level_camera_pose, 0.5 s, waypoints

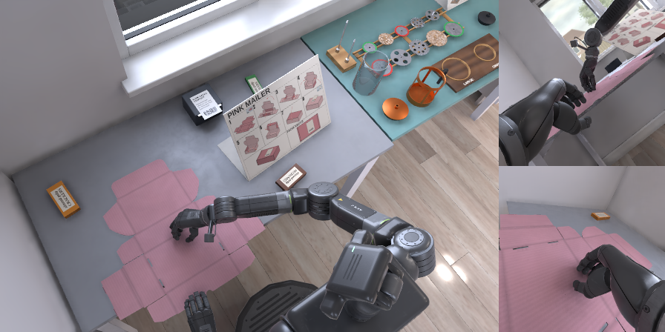R -159 1407 426, -20 94 -29, -95 -12 28, 20, tips 15 29 124, 21 64 125, 4 65 125, -12 63 121, -28 67 109. L -87 1420 222, -27 63 72, 16 77 -62, 30, tips 15 -24 124, 21 -69 125, 4 -70 125, -13 -70 122, -28 -71 109. Base. Camera 1428, 4 89 45, 100 -5 0
R460852356480594471405488528020t500500500i500500500m500500500r500500500l500500500 L478855305473563572516577438030t500500500i500500500m500500500r500500500l500500500 B500500500

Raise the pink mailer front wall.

R461855356481594470405490528020t499500500m500500501r499506503l500501500 L474854309473564572516577438023t501492498i500504499m500502499r500503500l500502500
